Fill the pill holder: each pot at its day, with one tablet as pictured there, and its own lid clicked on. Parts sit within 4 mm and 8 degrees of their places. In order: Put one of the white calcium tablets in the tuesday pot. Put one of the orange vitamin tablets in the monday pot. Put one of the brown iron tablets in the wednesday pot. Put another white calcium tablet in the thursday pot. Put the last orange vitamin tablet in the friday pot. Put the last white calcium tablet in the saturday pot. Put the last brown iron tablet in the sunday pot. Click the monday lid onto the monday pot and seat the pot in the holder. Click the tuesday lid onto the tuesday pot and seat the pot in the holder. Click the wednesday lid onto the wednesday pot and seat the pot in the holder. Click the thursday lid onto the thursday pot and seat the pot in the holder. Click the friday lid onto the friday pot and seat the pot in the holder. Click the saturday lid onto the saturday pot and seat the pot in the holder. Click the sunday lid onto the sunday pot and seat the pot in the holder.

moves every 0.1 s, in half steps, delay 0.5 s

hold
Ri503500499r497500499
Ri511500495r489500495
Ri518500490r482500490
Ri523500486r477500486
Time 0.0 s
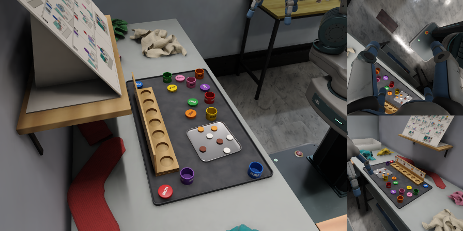C543 R583592491500600500529500404160t500407658i593500658m500593658r407500658e648536470

Ri515500490r485500490
Ri514500490r486500490
Ri509500492r491500492
hold
Rt500501500m500499500
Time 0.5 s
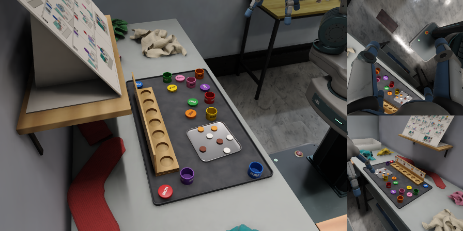C543 R583592491500600500529500404160t500407658i606500652m500593658r394500652e648536470

R496500489500502500500t500512500i501500499m500488500r499500499
R490502475500508500500
R481506453500514500500t500511499m500489499
R473510433500520500500t500511499m500490499e491510473
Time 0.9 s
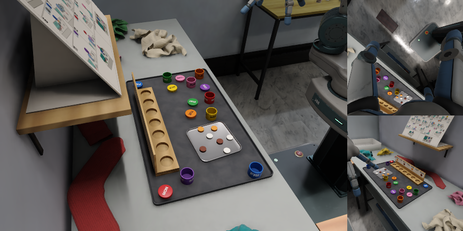C543 R583592491500600500529500404160t500407658i622500640m500593658r378500640e648536470

R467516421500522500500t500512500m500489500e488516461
R466520416500524500500t500512500m500488500e486518460
R467520417500524500500t500513500m500488500e485514477
R469522418500524500500t500512500m500488500e481504506
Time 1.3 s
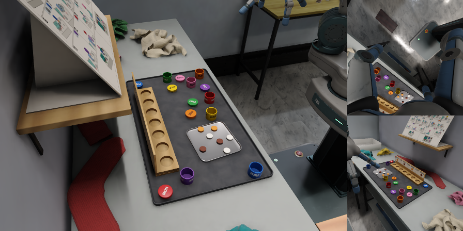C543 R581592488500600500525500403146t500418658i624500638m500583658r376500638e648536470

R470524421500522500500t500512500m500488500e474498516
R469526422500522500500t500512500m500488500
R468528420500522500500t500512500m500488500
R468530420500524500500t500512500m500488500
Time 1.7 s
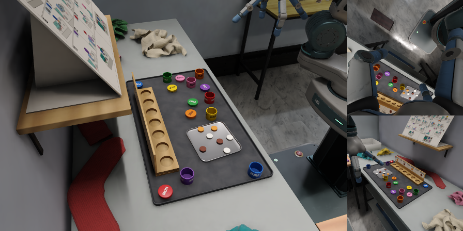C543 R575596471500600500508500400119t500432657i624500638m500570658r376500638e646539463

R469532422499524502500t500512500m500488500
R469532422499522502500t500512500m500488500
R469532422498522499500t500512500m500487500
R468534424497522501500t500512500m500487500
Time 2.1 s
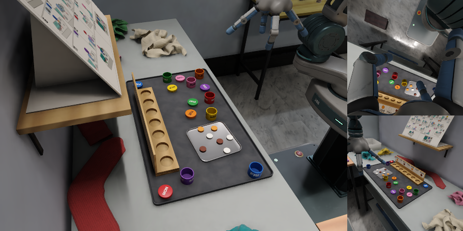C543 R568601454500600500491500400089t500448657i624500638m500556658r376500638e641539464

R468536424499522502500t500512500m500487500
R470536425499522502500t500505500m500487500
R475530434499518502500t500504500m500494500
R480524450497514501500t500501500
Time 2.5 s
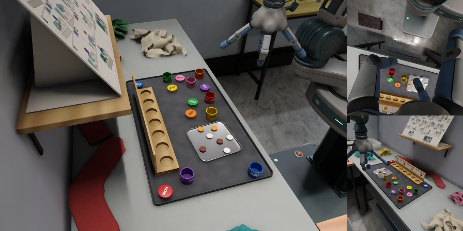C543 R562608437500600501474501403060t500463657i624500638m500542658r376500638e631538459

R486516469497510501500t500506498i498500501m500494497r502500501
R493508483t500501499i499500500m500498499r501500500
R497504492500502500500t500503499i498500501m500493498r502500501
Rt500505498i497500503m500490496r503500503
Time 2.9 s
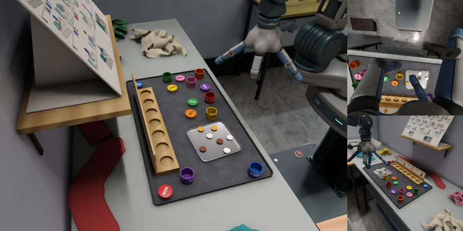C543 R555616421500600501458501409033t500475658i624500638m500527658r376500638e620536451

Rt500507497i495500504m500488495r505500504
Rt500497501i501500500m500504502r499500500
Rt500494503i504500497r496500497
B501500500
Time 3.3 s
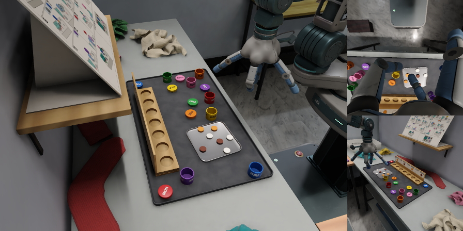C543 R553619415500600500453500412026t500478656i623500639m500523656r377500639e615535447

B510500500
B525500500
B540500500
B549500500
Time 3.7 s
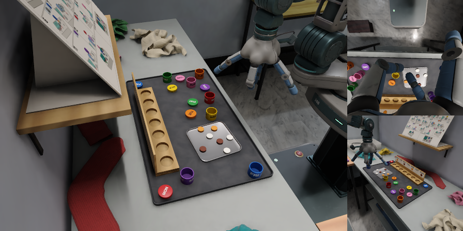C543 R553619414500600500453500412017t500480655i621500641m500517655r379500641e615535446

B551500500
B547500500
B538500500
R502498501 B523500500
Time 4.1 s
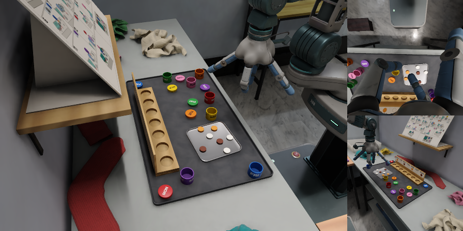C543 R546619412500600500453500412027t500477658i624500638m500523657r376500638e610535445

hold
hold
hold
hold
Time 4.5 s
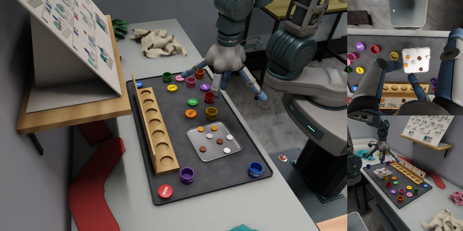C543 R525619406500600500453500412027t500477658i624500638m500523657r376500638e589535439

hold
hold
R485500495
R470506488
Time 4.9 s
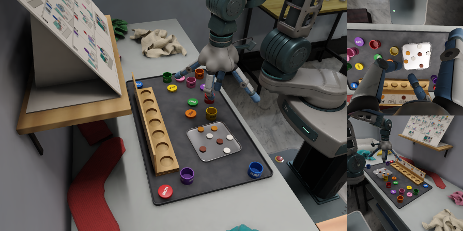C543 R522619405500600500453500412027t500477658i624500638m500523657r376500638e584535437

R465534485
R470566488
R481588493
R491594496
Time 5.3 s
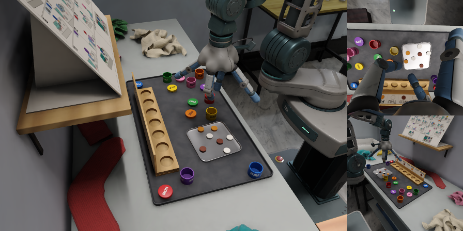C543 R521619405500600500453500412027t500477658i624500638m500523657r376500638e584535437

R496578498
R498554499
R500530500
R503514499
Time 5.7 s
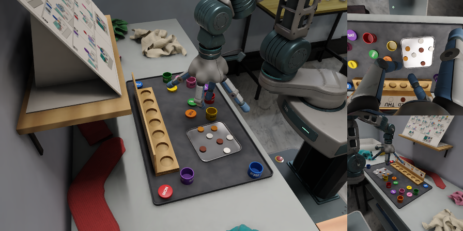C543 R515628402501600500453501412027t500477658i624500638m500523657r376500638e575535432

hold
R500500500
hold
hold
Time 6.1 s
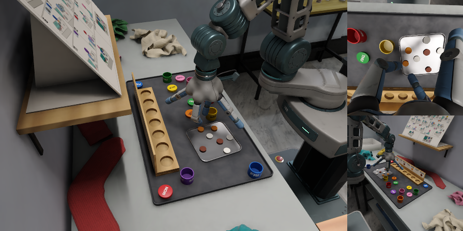C543 R514643402501600500453501412027t500477658i624500638m500523657r376500638e567536428

R496514498
R495530497
R496540498
R498540499
R500530500
R500516500
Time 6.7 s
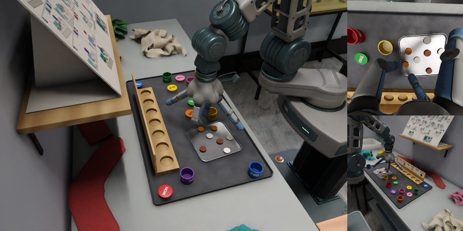C543 R514644402500600500453500412027t500477658i624500638m500523657r376500638e566536428

R499504497
R496502494
R492502485
R488502479
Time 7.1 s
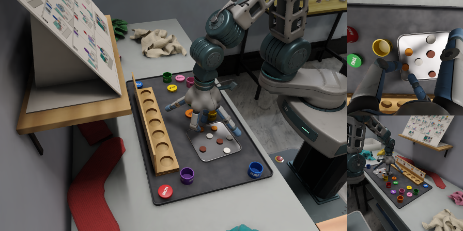C543 R513651402501600500453500412027t500477658i624500638m500523657r376500638e561538425

R488504479
R489506481
R495506488
R497508496
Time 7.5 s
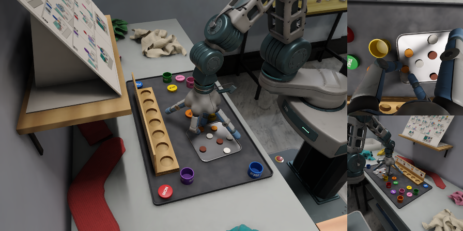C543 R513653401500600500453500412027t500476658i624500638m500523657r376500638e560538424

R500506500
hold
hold
R500500500t500505500m500496500
